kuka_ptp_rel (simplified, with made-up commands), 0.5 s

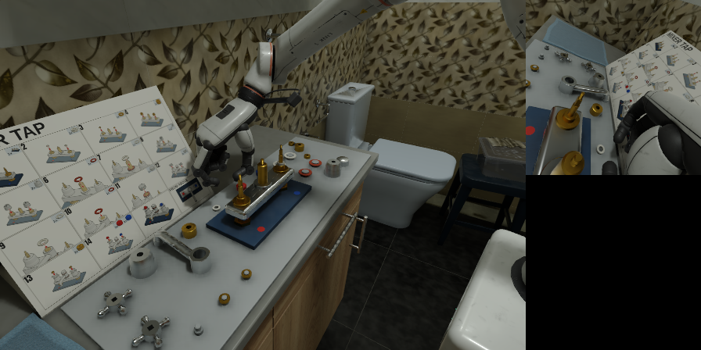R joints 1 37 86 30 69 -120, 679 144 68, -3 7 -100, 27 96 6, 17, tips 24 39 155, 24 94 156, 9 61 105, -14 57 94, -30 56 84. Torso joints 520. Base. Camera 192 515 453, 60 -61 -52, -72 -69 -2

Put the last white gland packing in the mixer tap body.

PTP_REL {A1 -3.31, A2 9.45, A3 -12.62, A4 -10.79, A5 12.96, A6 -14.46}
GRIP(17.8)
